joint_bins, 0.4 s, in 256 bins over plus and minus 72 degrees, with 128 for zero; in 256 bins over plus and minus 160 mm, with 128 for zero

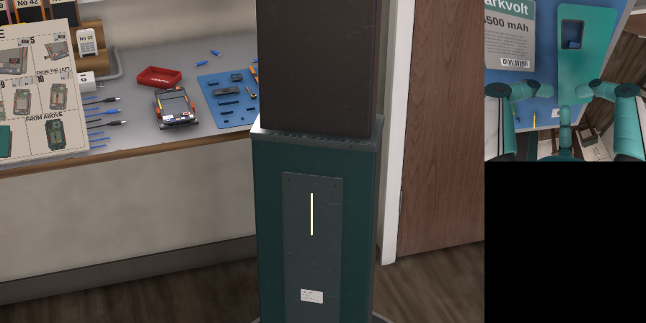R joints -17 6 93 25 -94 100, 402 106 34, 6 -24 -97, 16 -96 25, 34, tips 0 -27 137, 22 12 136, -21 12 136. Torso joints 821. Base. Camera -1395 -237 979, 80 24 -55, 26 -96 -5

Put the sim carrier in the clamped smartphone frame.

128 121 134 140 140 140 38 128 133 128 125 127 128 130 127 128 128 128 128 128
